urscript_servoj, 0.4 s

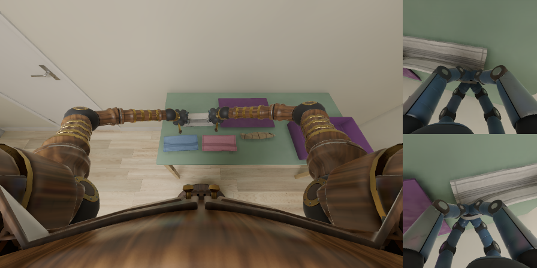R joints 35 66 -123 85 31 -37 45, 747 -88 857, 47 23 -85, 62 60 51, 4, tips 0 -13 176, 10 -4 174, -1 11 174, -13 2 176. L joints 42 66 -124 88 30 -36 43, 732 134 856, 47 -23 -85, -63 59 -51, 4, tips 0 13 175, 10 3 173, -2 -12 174, -12 -2 175. Torso joints 561. Base. Head 0 62. Camera 103 0 1786, 46 0 -89, 0 -100 0
servoj([0.6178, 1.1444, -2.1402, 1.4782, 0.5445, -0.6415, 0.7932]) # right
rq_move(250) # right
set_thumb([0.000, -0.013, 0.176]) # right
set_index([0.010, -0.004, 0.174]) # right
set_middle([-0.001, 0.011, 0.174]) # right
set_ring([-0.013, 0.002, 0.176]) # right
servoj([0.7332, 1.1437, -2.1639, 1.5376, 0.5293, -0.6328, 0.7550]) # left
rq_move(249) # left
set_thumb([0.000, 0.013, 0.175]) # left
set_index([0.010, 0.003, 0.173]) # left
set_middle([-0.002, -0.012, 0.174]) # left
set_ring([-0.012, -0.002, 0.175]) # left
set_torso([0.561])
set_base([0.000, 0.000, 0.0000])
set_head([-0.0004, 1.0833])

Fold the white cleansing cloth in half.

servoj([0.6621, 1.0578, -2.1242, 1.4795, 0.3687, -0.6690, 0.8424]) # right
rq_move(255) # right
set_thumb([0.000, 0.000, 0.167]) # right
set_index([-0.008, 0.000, 0.161]) # right
set_middle([0.000, -0.009, 0.161]) # right
set_ring([0.009, 0.000, 0.161]) # right
servoj([0.7876, 1.0534, -2.1530, 1.5401, 0.3540, -0.6550, 0.7970]) # left
rq_move(255) # left
set_thumb([0.000, 0.000, 0.167]) # left
set_index([-0.007, 0.001, 0.161]) # left
set_middle([0.000, 0.008, 0.162]) # left
set_ring([0.008, 0.000, 0.162]) # left
set_base([0.000, 0.000, 0.0001])
set_head([0.0016, 1.0833])
